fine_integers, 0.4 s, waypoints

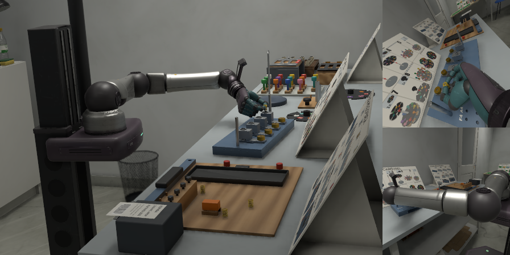R 576 278 83, 88 -19 -44, -25 -97 -7, 2, tips 18 34 106, 18 57 108, 7 44 67, -10 42 60, -22 41 54. Base. Camera 717 -1793 568, -19 95 -25, 98 18 -6
57622,27841,8297,25734,-3792,16282,189,1770,3392,10614,1837,5741,10805,672,4421,6748,-980,4160,6012,-2163,4060,5418,0,0,0

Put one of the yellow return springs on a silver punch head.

57496,27669,8041,25420,-3324,16051,58,1770,3590,10515,1893,5417,10612,670,4428,6768,-984,4161,6027,-2087,4051,5378,9,5,-3
